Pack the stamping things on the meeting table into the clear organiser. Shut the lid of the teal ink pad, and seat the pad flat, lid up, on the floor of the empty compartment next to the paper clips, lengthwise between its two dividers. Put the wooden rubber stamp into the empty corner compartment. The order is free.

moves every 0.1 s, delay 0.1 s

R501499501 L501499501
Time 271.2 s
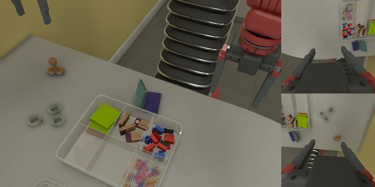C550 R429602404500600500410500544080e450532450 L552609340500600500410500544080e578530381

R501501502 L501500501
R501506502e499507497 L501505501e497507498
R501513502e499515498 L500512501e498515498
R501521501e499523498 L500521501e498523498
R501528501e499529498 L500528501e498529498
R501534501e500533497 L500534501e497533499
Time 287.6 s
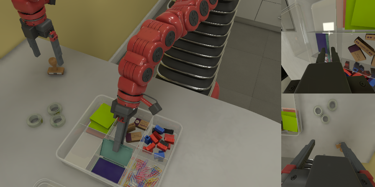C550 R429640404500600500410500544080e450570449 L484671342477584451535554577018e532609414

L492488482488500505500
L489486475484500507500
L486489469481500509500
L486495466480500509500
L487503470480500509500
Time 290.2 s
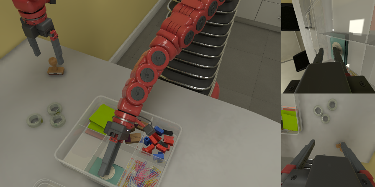C550 R429640405499600500411499545075e450570450 L475675324464554424523584549029e529619411

R491503491493499506500e510519504 L502487501e511509500
R492498488492499506500e521535495 L503485501
R495503503496503503500e531547487 L504486504
R496514518499507500500e531547488 L505487503
R497518522501508500500e524535493 L503489504
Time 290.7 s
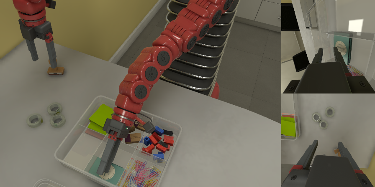C550 R426642402494599492411498545062e457582449 L476671324465555424523584550032e533622413

R497515517500506501500e517523497 L503488502
R497509510499504502500e511513499 L502489503
R497507506498503502500e509511499 L503490504
R496506505498503503500e508510498 L503489504
R496507504498503503500e508510499 L503489503
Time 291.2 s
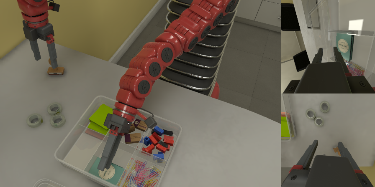C550 R424647408493599491415498552062e463589449 L476667325464555424523584550032e535623414

R494509507496504504500e516516498 L507483504500500500540
R490515514492507506500e528527496 L515470508500500500540
R490521523489510508500e541536496 L528462510500500500540
R492522533489512510500 L543467507500500500531
R497519539489513511500 L553478503
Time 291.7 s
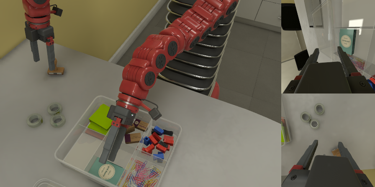C550 R421653412485597482420499559062e475599448 L482658328465555425523583550070e539625419

R502512543489513512500e549534508 L559486497e522508504
R507508547488514511500e548533513 L560491495e532511504
R509503549488514512500e547531518 L552492495
R509501547489513511500e544524522 L540493497
R508501541491511510500e535521521 L522495499
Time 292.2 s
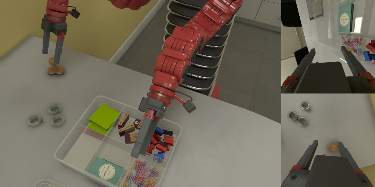C550 R422658429467589470432499573062e494611454 L503652327464555425523583550080e550629422

R506500530493508507500e525516518
R503500518496505504500
L501500501
R500499502500501501500 L501500501
hold
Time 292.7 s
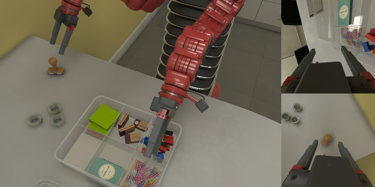C550 R424658439457584467439500579062e500615458 L507651327464555424523584550080e552629421

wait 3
R501498500
L500499500
hold
R501498501
L500499501
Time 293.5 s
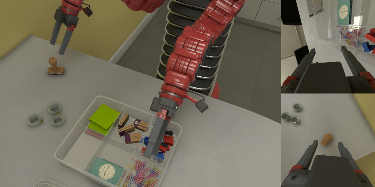C550 R424658439457584467439500579062e501615458 L507652326464555424523584550080e552629421

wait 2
R500500500
R497507497
R493516492499500500486
R488525488e491516504
R486530486e488520506
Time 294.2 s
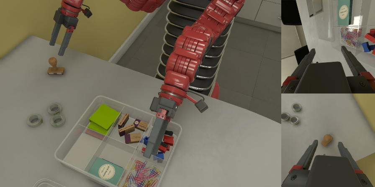C550 R422661437457584467439500579062e499616459 L507652327464555424523584550080e552629421

R486530487
R488525490
R494516494
R496506498
hold
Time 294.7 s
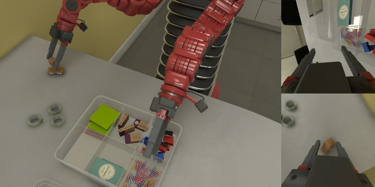C550 R417672433457584467439500579048e496622460 L507652327464555424523584550080e552629421

R500499500500499500460
R501499501500499500460
R501499501500500500460
R501499501500500500460
R501499500500500500469
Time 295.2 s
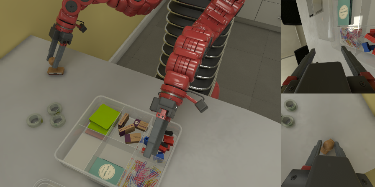C550 R417672433457584466439500579030e496622460 L507652327464555424523584550080e552629422

hold
hold
R500499501
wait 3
R503488496500498500500
R506476489500496500500
R510459479500493500500
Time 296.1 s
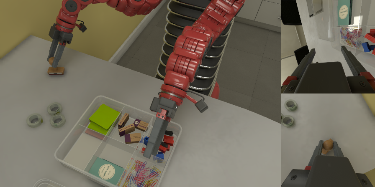C550 R418669432458584466437500578030e495621460 L507652327464555424523584550080e552629421

R514450470500491500500
R521453459500489500500
R525461448500488500500e506475475
R529477440500488500500e511481476
R531487435499488500500e512486478
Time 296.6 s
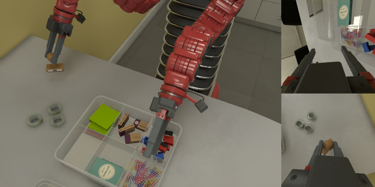C550 R426653415463584461427500568030e497612451 L507652327464555424523584550080e552629422

R531494433499488501500
R533498432499488500500e505499483
R533499433499489500500
R534500433499489500500
R533501434499489500500
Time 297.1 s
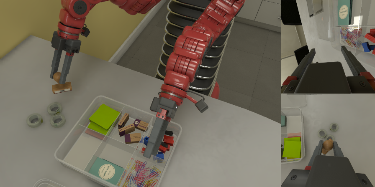C550 R438652387469584456417499556030e499610443 L507652327464555424523584550080e552629422

R533500433498488500500
R532499432498488500500
R534499432499488499500
R533499433499488499500
R532500438499489499500
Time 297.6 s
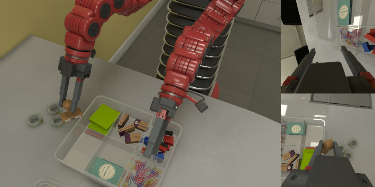C550 R452652356477584451409499541030e492604435 L507652326464555424523584550080e552629422

R526501449499490499500
R520501463499493499500
R512500479
hold
R502499498
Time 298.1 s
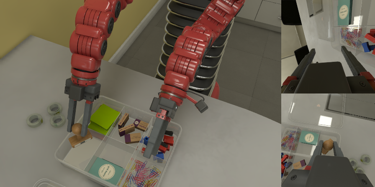C550 R458653344481584449406499534030e484597428 L507652326464555424523584550080e552629422

hold
hold
hold
R501509501
R501520501
R501533502
